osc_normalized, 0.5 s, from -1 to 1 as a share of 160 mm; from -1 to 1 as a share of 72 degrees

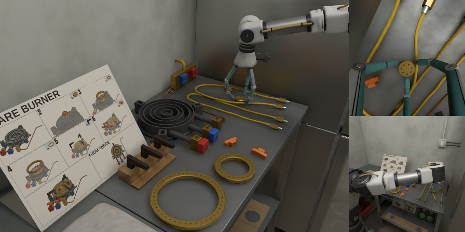R 620 -504 843, 0 0 -100, -4 100 0, 52, tips 0 -32 199, 28 16 199, -28 16 199. Base. Camera 175 614 1489, 48 -69 -53, -82 -57 0

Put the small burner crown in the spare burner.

[0.003, -0.002, -0.008, 0.000, 0.000, 0.000, 0.57, 0.000, 0.021, 0.000, -0.028, -0.020, 0.002, 0.018, -0.014, 0.000, 0.000, 0.000, 0.000]
